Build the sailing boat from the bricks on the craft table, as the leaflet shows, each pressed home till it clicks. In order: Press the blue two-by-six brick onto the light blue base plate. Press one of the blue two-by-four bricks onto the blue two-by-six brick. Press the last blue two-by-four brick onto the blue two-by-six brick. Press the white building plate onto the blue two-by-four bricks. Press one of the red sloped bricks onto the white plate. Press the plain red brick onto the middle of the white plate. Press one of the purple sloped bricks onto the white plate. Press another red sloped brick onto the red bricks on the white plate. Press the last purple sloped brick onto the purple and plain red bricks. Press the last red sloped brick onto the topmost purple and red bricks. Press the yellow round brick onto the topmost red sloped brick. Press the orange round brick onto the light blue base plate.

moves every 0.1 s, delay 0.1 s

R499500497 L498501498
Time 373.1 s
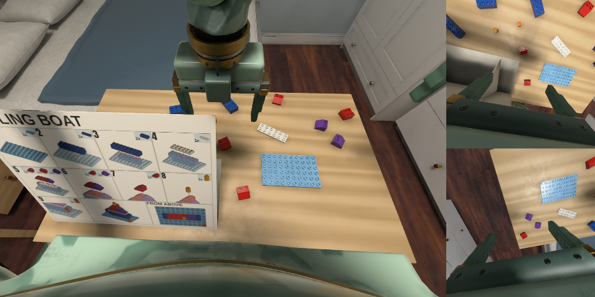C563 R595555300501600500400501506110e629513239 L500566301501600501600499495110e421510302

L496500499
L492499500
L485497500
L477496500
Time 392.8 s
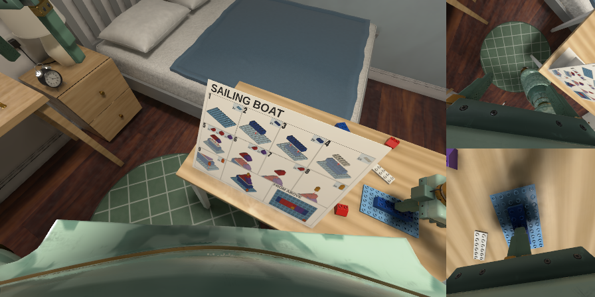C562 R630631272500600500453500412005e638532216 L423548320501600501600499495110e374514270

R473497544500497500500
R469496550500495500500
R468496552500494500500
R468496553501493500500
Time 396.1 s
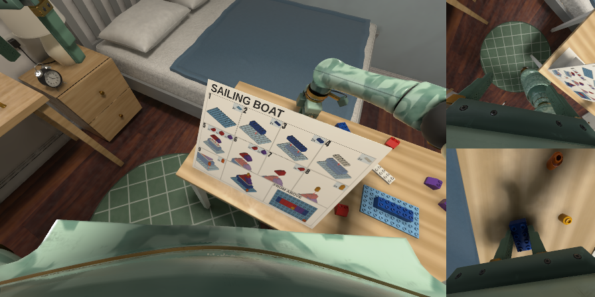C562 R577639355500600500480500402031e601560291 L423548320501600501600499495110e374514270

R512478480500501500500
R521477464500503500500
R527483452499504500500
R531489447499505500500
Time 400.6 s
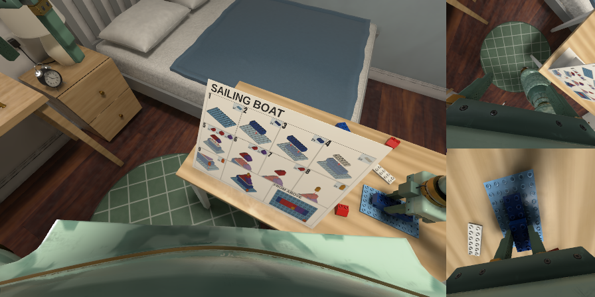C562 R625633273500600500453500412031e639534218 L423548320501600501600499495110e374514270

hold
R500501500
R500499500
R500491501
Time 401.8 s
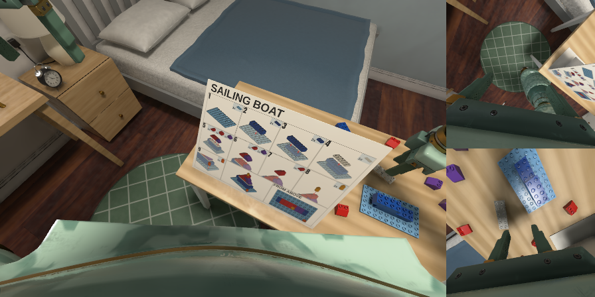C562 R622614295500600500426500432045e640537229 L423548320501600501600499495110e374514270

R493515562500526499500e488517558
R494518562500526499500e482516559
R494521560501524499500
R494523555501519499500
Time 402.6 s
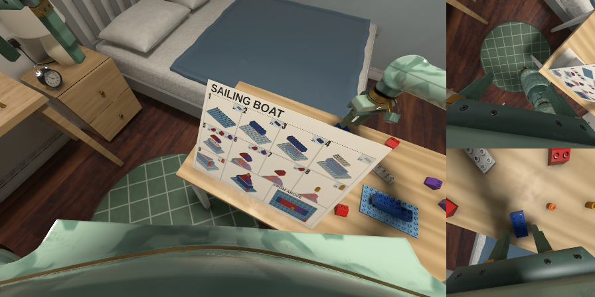C562 R616629342499600499401499485045e622554274 L423548320501600501600499495110e374514269

R501506502
hold
hold
R501502499
hold
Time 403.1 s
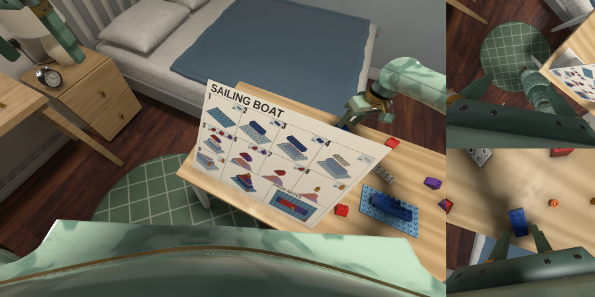C562 R616632345500600499401500486045e620555276 L423548320501600501600499495110e374515270

hold
R500501500
R500504500
R500510499
R500514499
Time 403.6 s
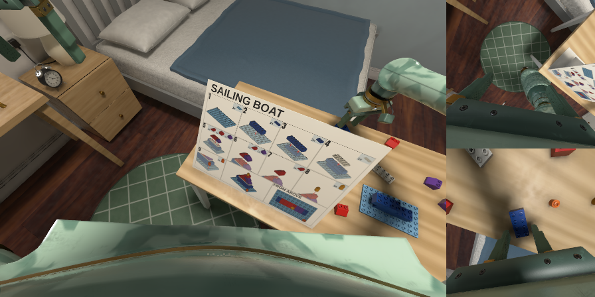C562 R617633345500600500401500486045e620556276 L423548320501600501600499495110e374515270

R501515499501500500500
R500513499
R500509500
R500505501500500500460
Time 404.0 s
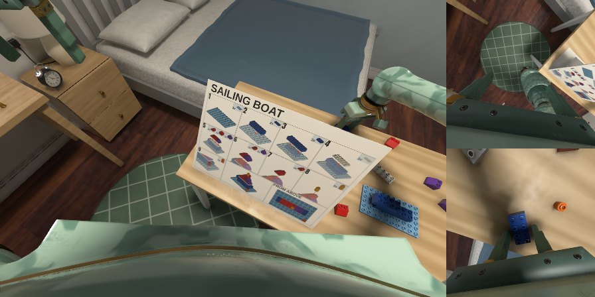C562 R617638344500600500401500486045e619558276 L423548320501600501600499495110e374515270

R500503500500500500460
R500501500500500500462
hold
R501497496
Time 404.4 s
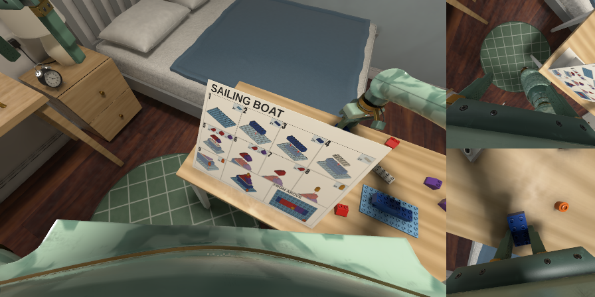C562 R617639344500600500401500486031e618559277 L423548320501600501600499495110e374515270

R503490490
R506483477500497500500
R510479460500491500500
R513478447500485501500
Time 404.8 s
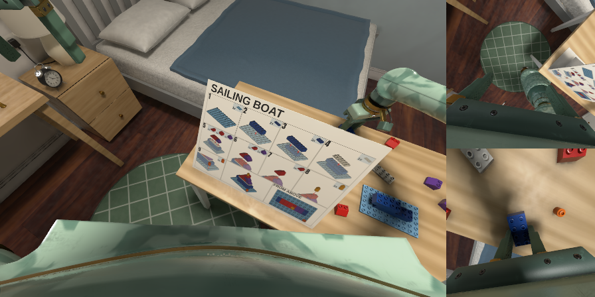C562 R618635339501600500401501484031e624556271 L423548320501600501600499495110e374515270

R514479441499479501500
R515481439499475501500
R515483438499474501500
R515485437499474501500
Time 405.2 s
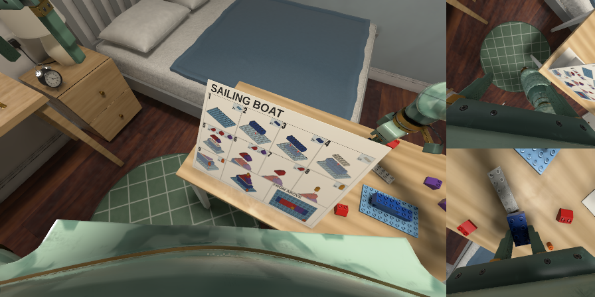C562 R624626315501600501410501456031e636546248 L423548320501600501600499495110e374515270

R515488437499474501500
R515492437499475501500e501474443
R515497436499475500500e495475444
R513507443499479500500
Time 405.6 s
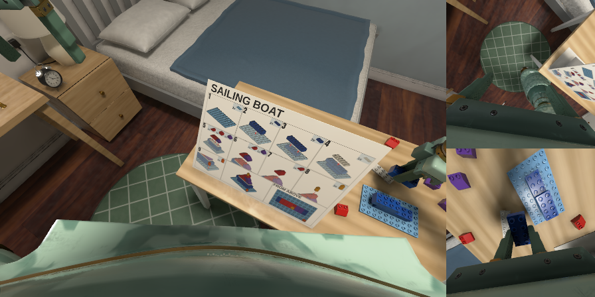C562 R631620288500600501434501425031e639534223 L423549320501600501600499495110e374515270

R511520454499485501500
R507527470500492501500
R504524486500497500500
R501518496
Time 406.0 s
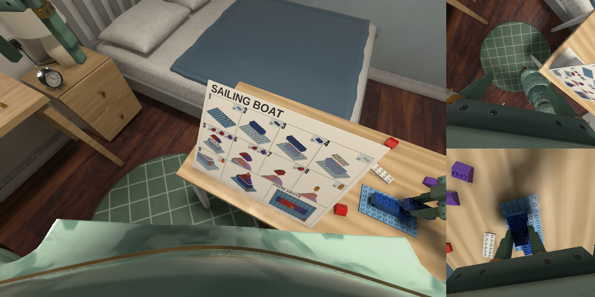C562 R636627269500600500453500412031e637529211 L423549321501600501600499495110e374515270

R500513500
R500508500
R500504500
R500502500
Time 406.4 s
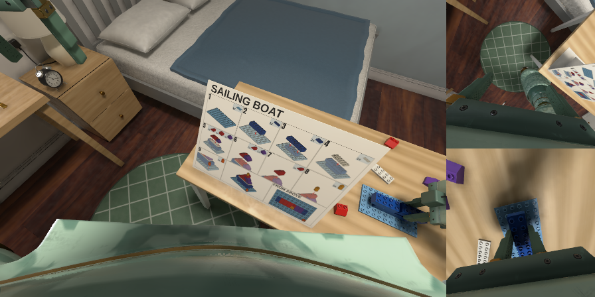C562 R636633267500600500454500411031e638531213 L423549321501600501600499495110e374515270

hold
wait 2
R500500500499499505500
R500499501497499510500
R500500502498500507500
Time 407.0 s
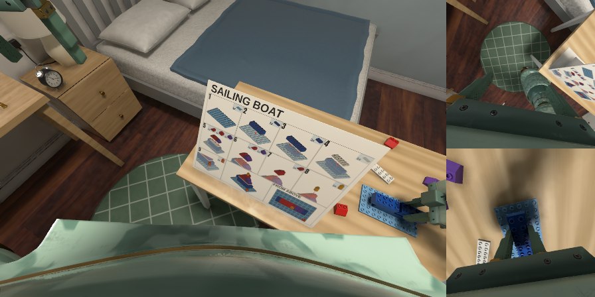C562 R636633267497600499454498411031e638531214 L423549321501600501600499495110e374515270

R499502500
R498502499
R497502499501500498500
R498503499502500495500
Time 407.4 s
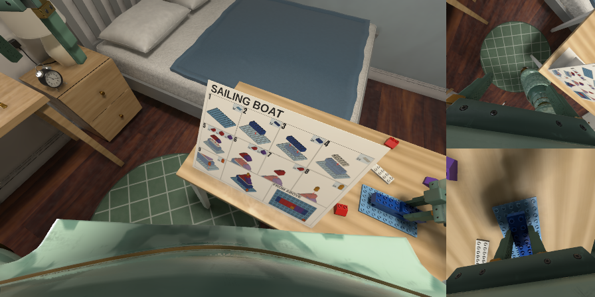C562 R636633268491600497455494411031e638532215 L423549321501600501600499495110e374515270

R499504499502500493500
R500505499501500494500
R500508499
R501511499
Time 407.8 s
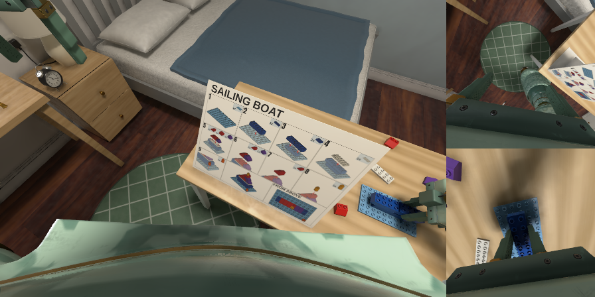C562 R635633268500600500454500411031e638531214 L423549321501600501600499495110e374515270

R501512499500500500500
R501507499
R501503499
hold
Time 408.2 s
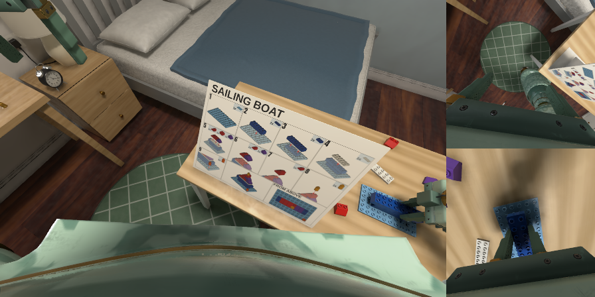C562 R636634268501600501454501411031e639531215 L423549321501600501600499495110e374515270

R500502500
hold
hold
R500502499500500500511
hold
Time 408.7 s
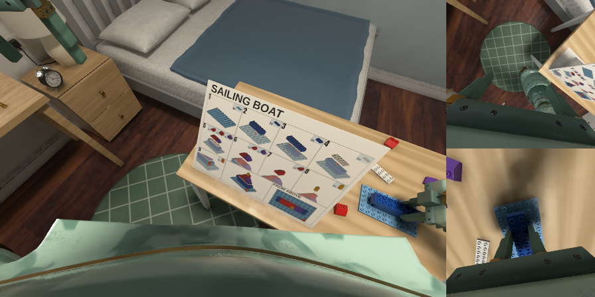C562 R635634268500600500454501411031e638531215 L423549321501600501600499495110e374515270

hold
hold
R500499500
R500490501e497498489
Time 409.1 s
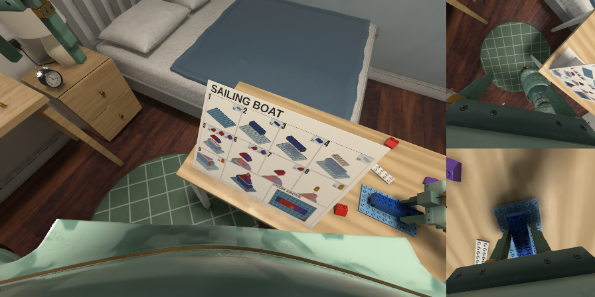C562 R635634268500600500454501411042e638531214 L423549321501600501600499495110e374515270

R500480503500501500500
R500471513500507500500
R501469526500514500503
R502484543500521500500
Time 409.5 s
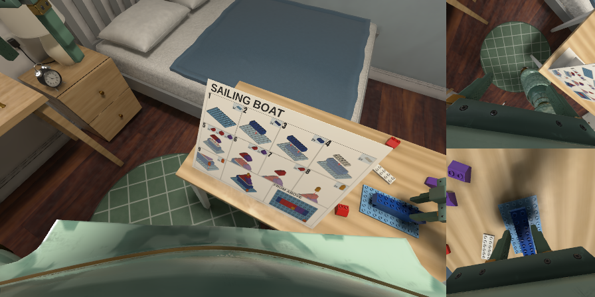C562 R635624270501600501450501413042e637529211 L423548320501600501600499495110e374514270

R502503557500525500500
R501519559499524500500
R501525552500521500500
R500523535501513500500
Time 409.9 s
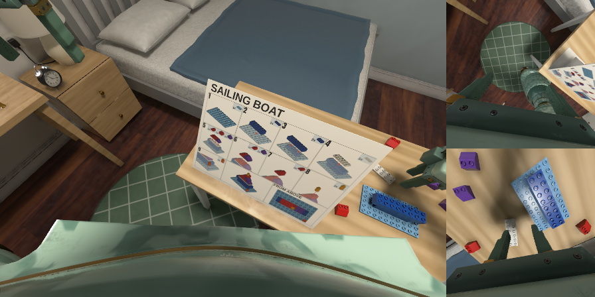C562 R636623292500600500424500435045e639536227 L423548320501600501600499495110e374514269

R500519518
R501513506
R501508501500500499500
R500504500
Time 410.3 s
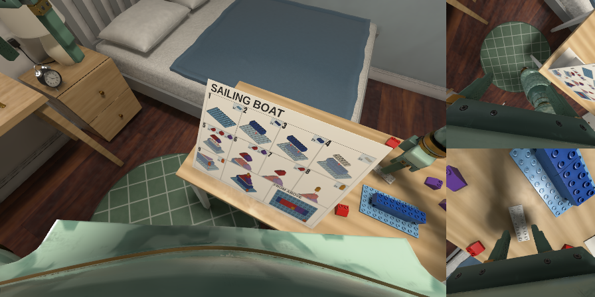C562 R636631302499600500417499444045e639543238 L423548320501600501600499495110e374514270

hold
hold
hold
R500508500
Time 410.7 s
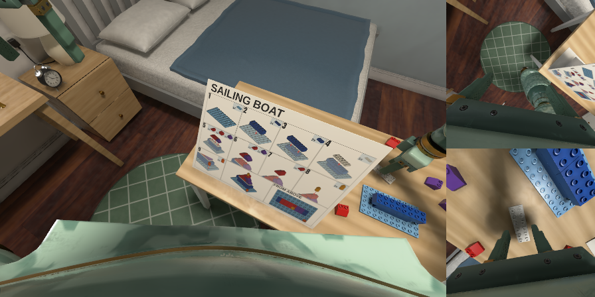C562 R636632302500600500417500444045e639543238 L423548320501600501600499495110e374514270

R500515500
R500518500
R500518500500499500500
R500513500
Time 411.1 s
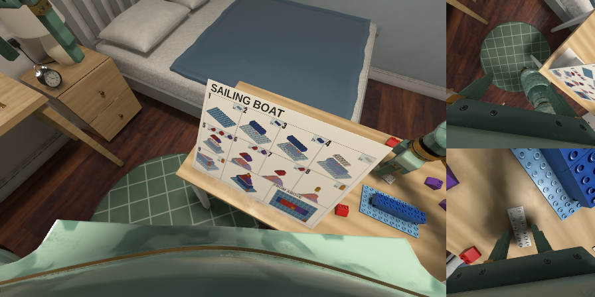C562 R636637302500600500417500444045e638545240 L423548320501600501600499495110e374514270

R500508500501500500460
R500504499501500500460
R500502499500500500466
hold
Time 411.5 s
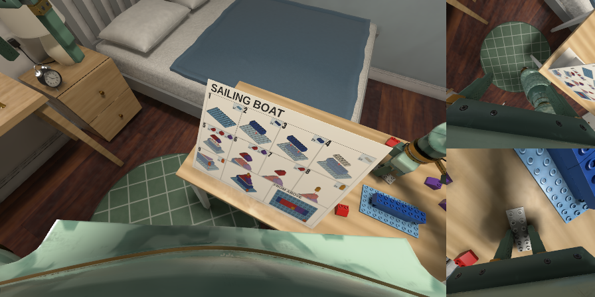C562 R636640302500600500417500444031e638547241 L423548320501600501600499495110e374514270

R500500500
R500493499
R499485495500498500500
R496477480500490500500
R494473465500482500500
